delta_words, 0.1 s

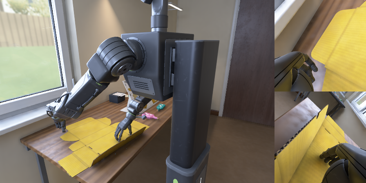R -82 539 834, -6 100 4, -73 -2 -68, 81, tips 13 -7 104, 18 86 105, 2 87 105, -11 86 102, -23 84 88. L -464 526 886, 13 98 -13, 38 -17 -91, 31, tips 12 -9 91, 13 -69 91, 5 -37 62, -8 -33 56, -18 -33 50. Base. Camera 552, 0 29 96, 100 1 0

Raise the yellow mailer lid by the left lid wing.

R right 5 down 13 near 1 tipaway 1 ccw 1 tipright 3 close 14t500501500m508494503r500500500l500501500 L down 1 near 1 tipaway 0t500500500i500499500m501500500r500500499l501500500
